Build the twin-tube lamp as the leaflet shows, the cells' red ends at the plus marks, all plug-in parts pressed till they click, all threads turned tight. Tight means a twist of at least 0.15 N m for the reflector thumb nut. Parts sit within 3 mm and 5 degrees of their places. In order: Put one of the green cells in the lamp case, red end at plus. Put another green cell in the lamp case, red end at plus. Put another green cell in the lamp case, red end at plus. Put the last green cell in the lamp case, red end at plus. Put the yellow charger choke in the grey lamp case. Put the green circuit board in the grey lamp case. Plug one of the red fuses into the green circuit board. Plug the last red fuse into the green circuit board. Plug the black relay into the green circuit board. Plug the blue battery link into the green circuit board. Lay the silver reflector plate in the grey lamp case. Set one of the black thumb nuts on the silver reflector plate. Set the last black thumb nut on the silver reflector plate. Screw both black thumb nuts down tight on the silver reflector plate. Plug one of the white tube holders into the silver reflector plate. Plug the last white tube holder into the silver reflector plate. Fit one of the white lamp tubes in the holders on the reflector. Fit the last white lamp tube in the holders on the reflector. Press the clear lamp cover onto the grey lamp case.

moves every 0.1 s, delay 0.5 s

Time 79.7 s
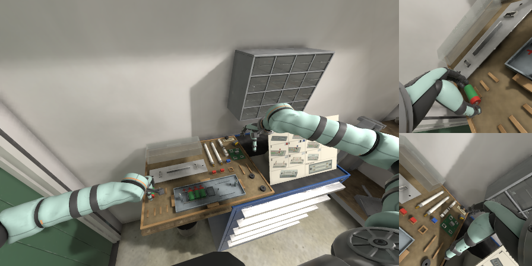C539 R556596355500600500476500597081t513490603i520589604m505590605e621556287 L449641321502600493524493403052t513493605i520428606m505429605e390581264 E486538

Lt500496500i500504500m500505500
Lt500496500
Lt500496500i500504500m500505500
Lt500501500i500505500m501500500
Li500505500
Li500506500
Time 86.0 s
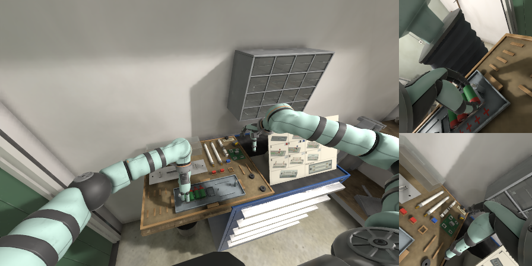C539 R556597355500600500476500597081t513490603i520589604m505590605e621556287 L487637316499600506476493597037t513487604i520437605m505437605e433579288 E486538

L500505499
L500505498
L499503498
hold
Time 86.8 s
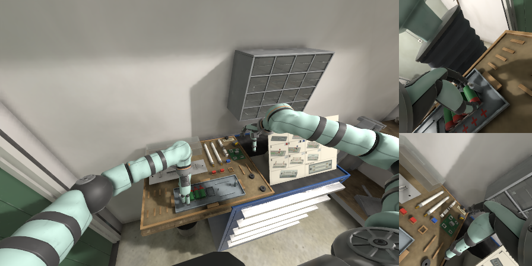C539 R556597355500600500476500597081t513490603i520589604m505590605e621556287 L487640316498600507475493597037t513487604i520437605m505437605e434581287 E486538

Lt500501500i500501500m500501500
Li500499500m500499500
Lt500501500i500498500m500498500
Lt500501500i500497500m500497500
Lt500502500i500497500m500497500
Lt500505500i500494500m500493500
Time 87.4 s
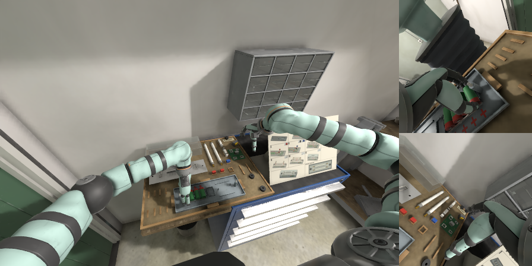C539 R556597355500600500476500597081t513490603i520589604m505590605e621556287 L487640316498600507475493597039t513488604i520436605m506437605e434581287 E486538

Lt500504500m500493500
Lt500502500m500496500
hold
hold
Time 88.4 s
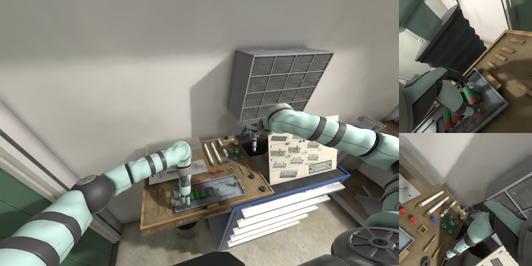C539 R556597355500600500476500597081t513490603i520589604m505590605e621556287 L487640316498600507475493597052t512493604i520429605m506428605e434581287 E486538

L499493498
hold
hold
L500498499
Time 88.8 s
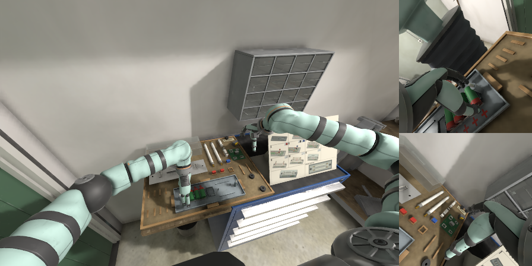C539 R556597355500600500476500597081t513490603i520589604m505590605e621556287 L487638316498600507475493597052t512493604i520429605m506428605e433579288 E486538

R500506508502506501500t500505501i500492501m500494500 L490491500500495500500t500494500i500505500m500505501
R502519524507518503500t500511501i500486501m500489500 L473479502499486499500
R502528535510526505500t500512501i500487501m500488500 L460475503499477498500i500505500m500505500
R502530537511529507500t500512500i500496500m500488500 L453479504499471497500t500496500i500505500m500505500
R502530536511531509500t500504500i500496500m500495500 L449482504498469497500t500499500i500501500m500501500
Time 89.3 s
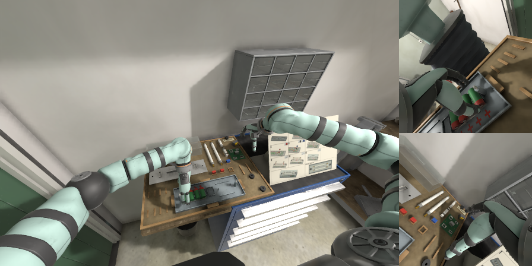C539 R556597355500600500476500597081t513490603i520589604m505590605e621556287 L487635316498600507475493597052t512493604i520429605m506428605e432578288 E486538

R503529535511531510500t500504500m500496500 L450483503498468498500t500495500i500502500m500503500
R504529535511531511500t500510500i500495500m500496500 L452484503498468499500t500499500i500502500
R504530535510531513500t500502500i500499500m500498500 L452484504498468498500t500497500
R504530536510530514500t500508500i500496500m500496500 L452484504498469498500t501492499i500506499m500505499
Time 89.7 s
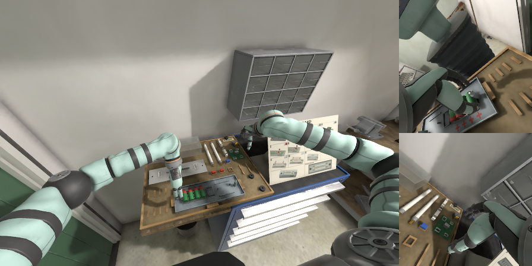C539 R557606367495599510505490599064t513501605i520575606m505578605e615568292 L474627317498600506451494587041t513488604i520434605m506434605e413574284 E486538

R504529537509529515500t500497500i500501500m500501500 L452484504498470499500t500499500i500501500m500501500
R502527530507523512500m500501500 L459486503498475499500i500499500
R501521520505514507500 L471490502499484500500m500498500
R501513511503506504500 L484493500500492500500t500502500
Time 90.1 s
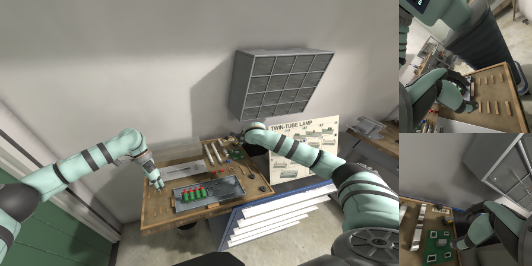C539 R559620384488595528551482584050t513509605i520572606m505572605e603585298 L453620319499600503416497554035t513484604i520437605m505437605e393571271 E486538

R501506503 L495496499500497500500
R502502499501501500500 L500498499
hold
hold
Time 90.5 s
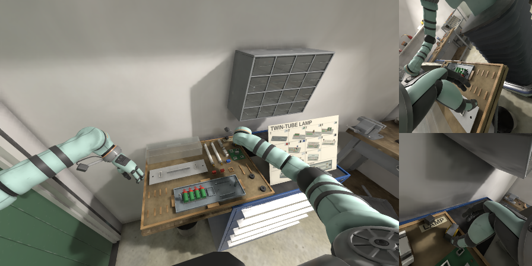C539 R560632399483589543581488557051t513508605i520572606m505572605e588592303 L434614321500600500401500515031t513482604i520438605m506438605e383567261 E486538

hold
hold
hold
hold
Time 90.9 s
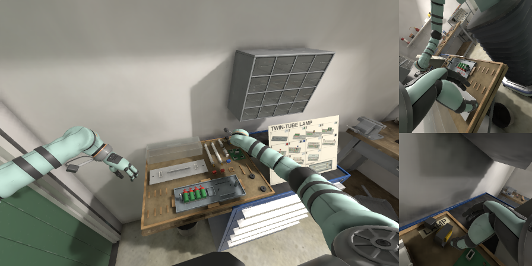C539 R561636401482588545583489554053t513507605i520572606m505572605e586593303 L431613322500600500401500511034t513484604i520437605m506437605e381566260 E486538

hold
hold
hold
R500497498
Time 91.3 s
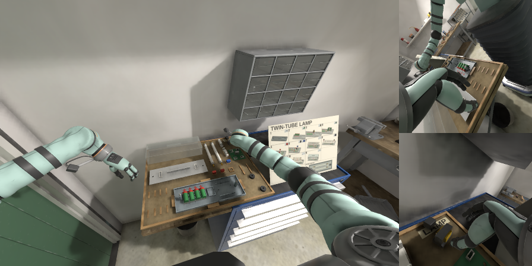C539 R561636401483587545583489554053t513507605i520572606m505572605e586593303 L431613322500600500401500511034t513484604i520437605m506437605e382566260 E486538

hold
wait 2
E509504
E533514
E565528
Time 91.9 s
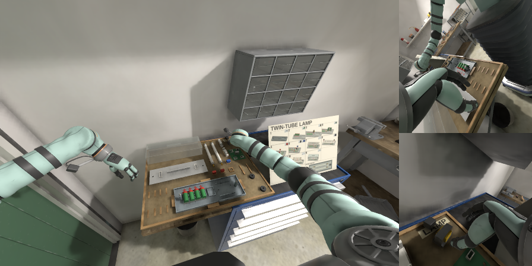C539 R560635401482587545583489554053t513507605i520572606m505572605e586593303 L431613322500600500401500511034t513484604i520437605m506437605e382566260 E486538

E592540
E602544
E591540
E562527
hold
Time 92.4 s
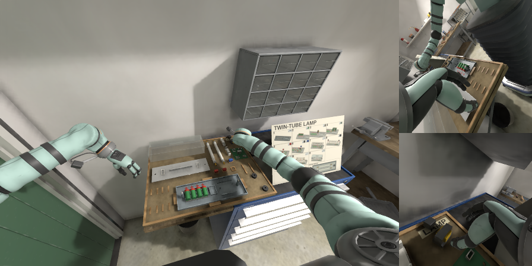C540 R574634396486587546587489547053t513507605i520572606m505572605e592592297 L439613327500600500402500518034t513484604i520437605m506437605e385566269 E490540

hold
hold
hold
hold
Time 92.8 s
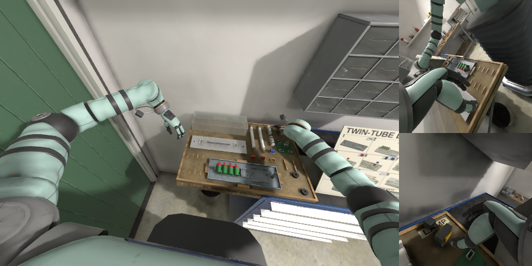C551 R637630356506587548599489508053t513507605i520572606m505572605e613588258 L485608346500600500417500556034t513484604i520437605m506437605e413561315 E514550

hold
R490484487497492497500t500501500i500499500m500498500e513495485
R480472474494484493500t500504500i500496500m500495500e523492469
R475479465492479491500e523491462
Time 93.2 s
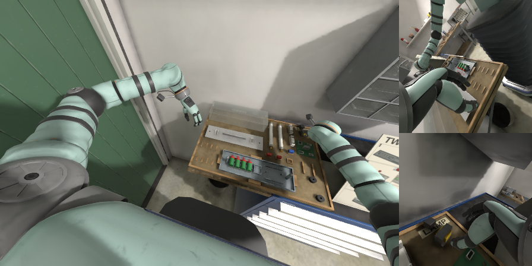C553 R646629346509587548599489501053t513507605i520572606m505572605e615587250 L494608348500600500422500562034t513484604i520437605m506437605e419560322 E518552

R472490461490475490500t500504500i500496500m500495500e521488460
R469496459489472490500t500504500i500496500e520484460
R468499459489472491500t500504500i500498500e519479462
R469499459489472493500t501516497i499492499m500492498
R469499459489471494500t500502500i500498500m500499500
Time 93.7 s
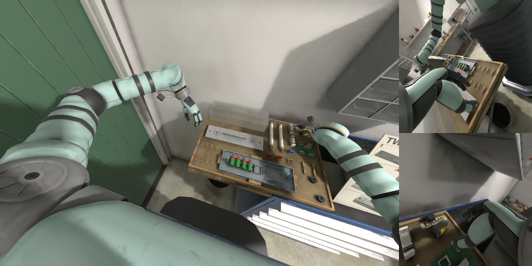C553 R639622336508590543596481522047t513510605i520569606m505568605e623584238 L494607348500600500422500562034t513484604i520437605m506437605e419560322 E518552

R468498459490470494500t500498500
R468498459490470495500
R469498459490470496500
R468499459490470497500
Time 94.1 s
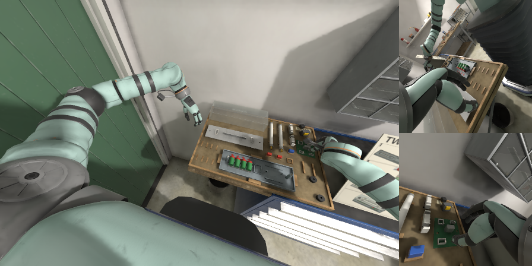C553 R625621319507595531575475562035t513516604i520565605m505564605e631575221 L494607348500600500422500562034t513484604i520437605m506437605e419560322 E518552

R468499459490470498500
R469499459490470499500
R470499460491471500500
R471499462492472500500
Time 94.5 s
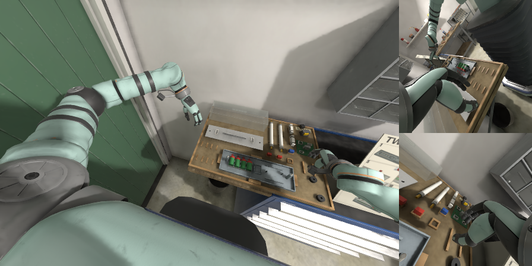C553 R612621301504598519537481591037t513515604i520564606m505564605e635561208 L494607348500600500422500562034t513484604i520437605m506437605e419560322 E518552

R477500470494479501500
R485501480496487501500
R492501490497493501500
hold
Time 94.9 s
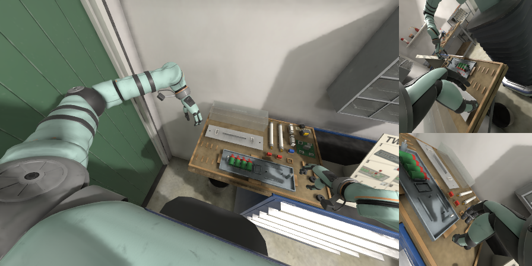C553 R598621283502600507494494600037t513515604i520564606m505564605e635546202 L494607348500600500422500562034t513484604i520437605m506437605e419560322 E518552

hold
R499498499
hold
B500495500
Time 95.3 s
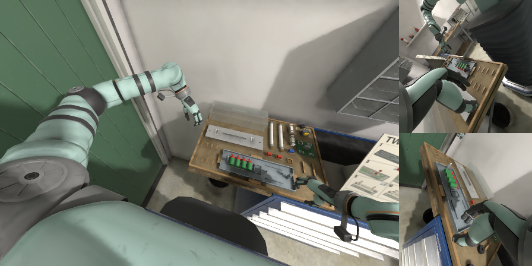C552 R591622274500600500472500596037t513515604i520564606m505564605e635541200 L494607348500600500422500562034t513484604i520437605m506437605e420560323 E518552

B500486500
B500477500
B500467500
B501458500
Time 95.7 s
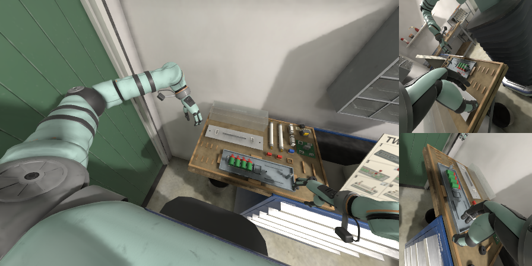C553 R591622274500600500471500596037t513515604i520564606m505564605e635540200 L494607348500600500422500562034t513484604i520437605m506437605e419560322 E518552

B501451500
R503500498 B500445501
B500440501
B500436500
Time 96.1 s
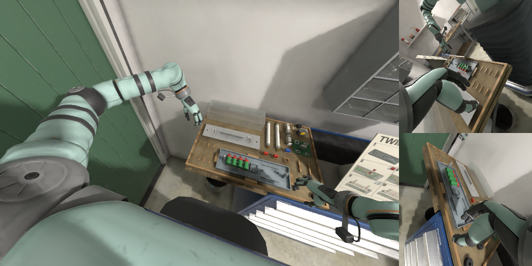C553 R592621274500600500472500596037t513515604i520564606m505564605e638540199 L496607348501600500422501562034t513484604i520437605m506437605e423560322 E518552

B500434500
B500433500
B500434500
B500436500
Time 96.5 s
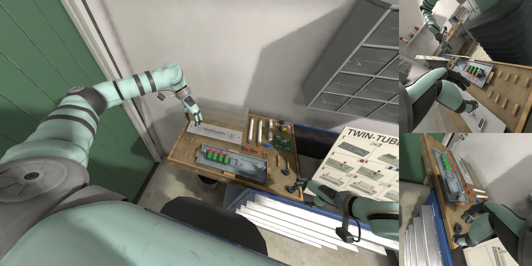C553 R591622274500600500471500596037t513515604i520564606m505564605e635540200 L494607348500600500422500562034t513484604i520437605m506437605e420560322 E518552

B501440500
B501445500
B500452500
B500460501
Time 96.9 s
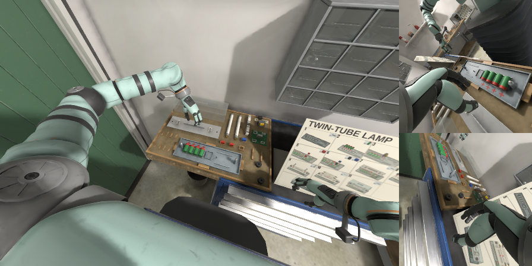C552 R591622274500600500471500596037t513515604i520564606m505564605e635540200 L494607348500600500422500562034t513484604i520437605m506437605e419560323 E518552

B500468500
B500477500
B500487500
hold
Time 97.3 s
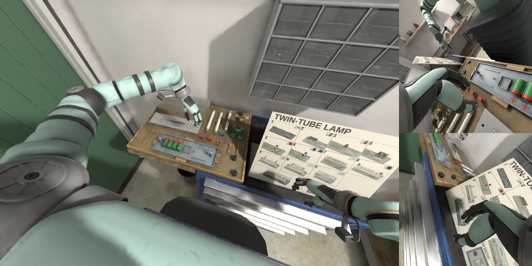C552 R590622274499600500471500596037t513515604i520564606m505564605e633541201 L494607348500600500422500562034t513484604i520437605m506437605e418560323 E518552

hold
hold
hold
hold
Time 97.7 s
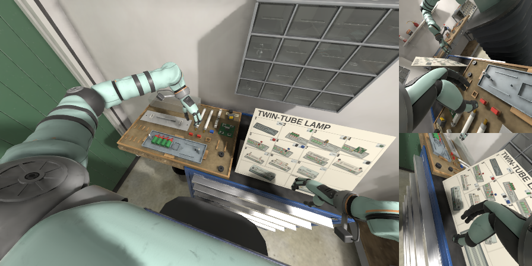C552 R590622274499600500471500596037t513515604i520564606m505564605e633541201 L493607349500600500422500562034t513484604i520437605m506437605e417560323 E518552

hold
hold
hold
hold
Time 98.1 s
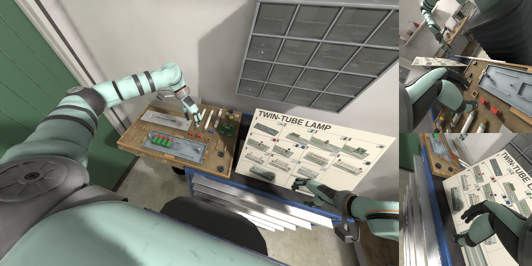C553 R591622274500600500471500596037t513515604i520564606m505564605e636540200 L495607348500600500422500562034t513484604i520437605m506437605e420560322 E518552

hold
L515505510504495498500t500505500i500496500m500495500
L532511520508490497500t500510500i500491500m500490500
L538513523509488496500i500491500
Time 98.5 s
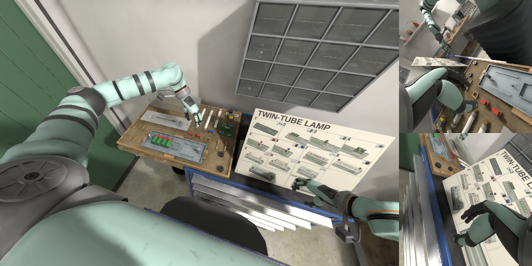C552 R591622274500600500471500596037t513515604i520564606m505564605e634540200 L494607348500600500422500562034t513484604i520437605m506437605e419560323 E518552

L539513523510488495500m500495500
L538513524511488495500
L537512524511487494500
L537512524511487493500
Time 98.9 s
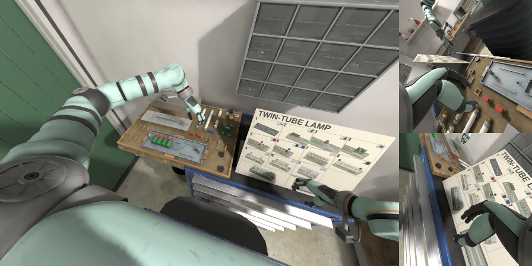C553 R591622274500600500471500596037t513515604i520564606m505564605e635540200 L502610353502600505417499556042t513488604i520434605m506433605e425563324 E518552

L537513523511487493500
L537513523511488492500
L538513524511488492500
L537513524510488492500
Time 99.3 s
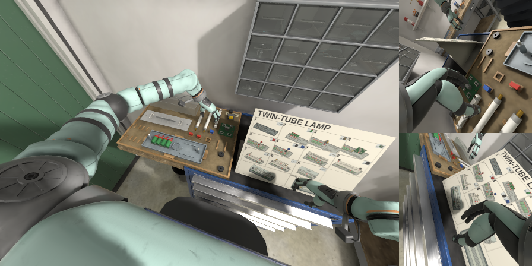C553 R591622274500600500471500596037t513515604i520564606m505564605e635540200 L518616364506598520408498540053t513493604i520428605m506428605e436569325 E518552

L534512521509489492500
L525510515507493494500
L514509510505496496500
L505506505
